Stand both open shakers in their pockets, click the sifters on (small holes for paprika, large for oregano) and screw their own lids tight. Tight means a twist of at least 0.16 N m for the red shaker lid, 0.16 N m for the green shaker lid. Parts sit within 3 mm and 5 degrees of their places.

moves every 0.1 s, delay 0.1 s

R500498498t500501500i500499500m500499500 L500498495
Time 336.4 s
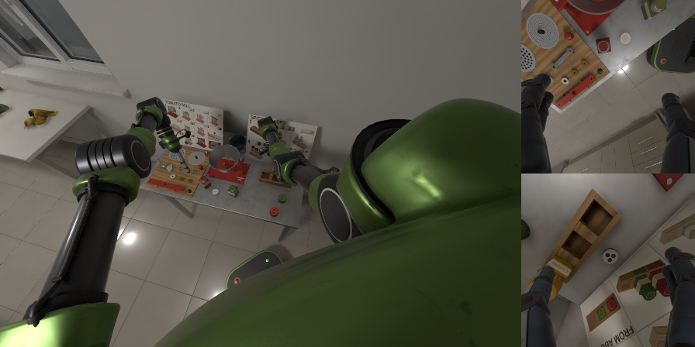C560 R515716397500600500448500585126t500425646i512574647m488574647e525632332 L408666365500600500552500415126t500575645i512426647m488426647e421580301

R492496502504505500500t500509500i500491500m500491500 L495499494500499500500
R481491508510513499500t500512500i500488500m500488500 L485499492501497500500
R468485512516523499500t500511499i500489499m500489499 L476499489501495500500
R459478513520530500500t500510499i500490499m500490499 L470498488501494500500
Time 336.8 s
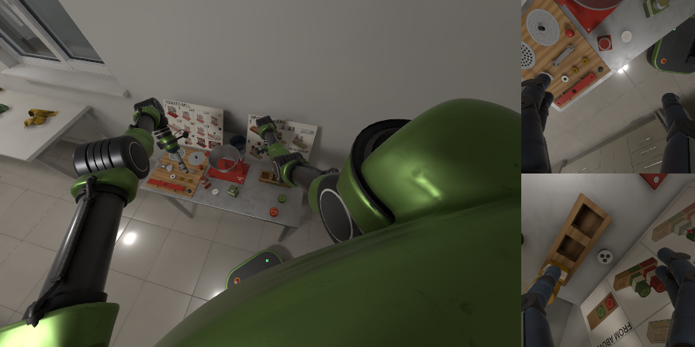C560 R510714400501600507456494590111t500435646i512563647m488563647e524633331 L404666364500600500554500416126t500575645i512426647m488426647e419580300

R453473508520535502500t500511500i500489500m500489500 L467499486501494500500
R452469501518538504500t500512500i500488500m500488500 L464499485501493500500
R452466492514540506500t500512500i500488500m500488500 L463499483501493501500
R453464482510540508500t500512500i500488500m500488500 L461499482501492501500
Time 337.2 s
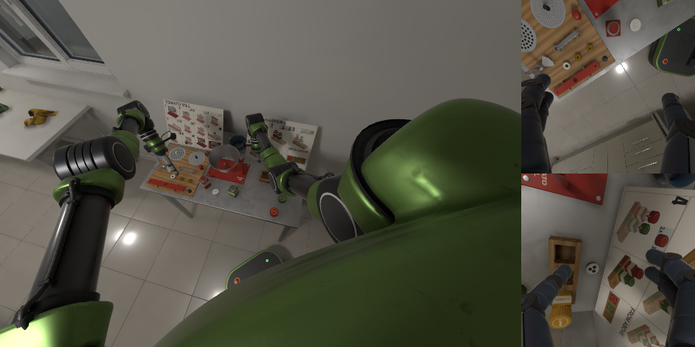C560 R494705403507595529499471596084t500449645i512550647m488550647e521638324 L392666361500600501561501421126t500575645i512426647m488426647e413579299

R455464473505538510500t500512500i500488500m500488500 L460498481501492501500
R458465465501536511500t500505500i500496500m500496500 L459498480501492500500
R461466460497533511500t500516498i500488499m500488499 L460499479501492500500
R464468456494530510500t500504500i500497500m500497500 L463499478500492501500
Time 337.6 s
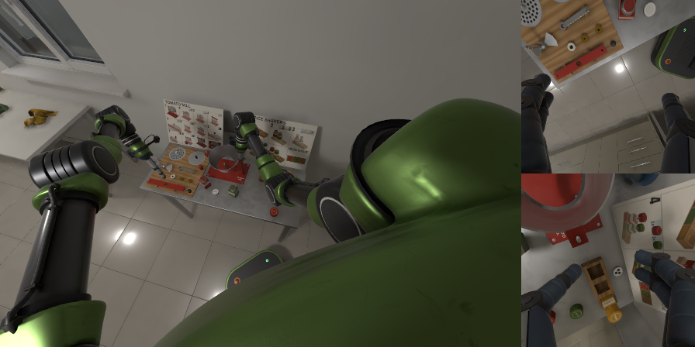C560 R476690392511595529550469581058t500462645i512538646m488538646e518644313 L375666354499600502569502428126t500575645i512426647m488426647e402580294

R468469453492526510500t500515497i500488498m500488498 L466499478500492501500
R471470451490523509500t500496501i500502501m500502501 L469499480501493501500
R472478449488521509500i500503501m500503501 L473499481501494501500
R472488449486520509500i500505501m500505501 L476498482501494501500
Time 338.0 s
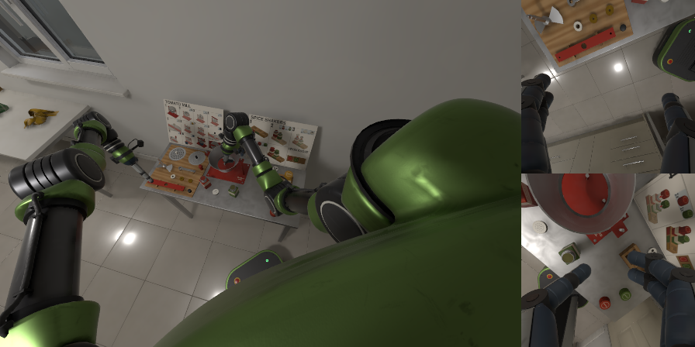C560 R466681377507598518573482566046t500469645i512532646m488532646e518647308 L365667349498600502575503434126t500575645i512426647m488426647e397581291

R475510455486516508500 L483498485
R479533467488512507500 L492498490
R486552480492507505500t500499500
R493561489496504503500
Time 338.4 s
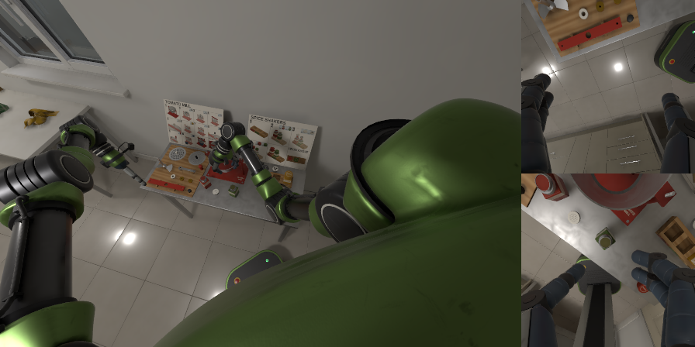C560 R457686362500600501585499552055t500464646i512536647m488536647e520650301 L358667345498600503578503437126t500575645i512426647m488426647e393579288

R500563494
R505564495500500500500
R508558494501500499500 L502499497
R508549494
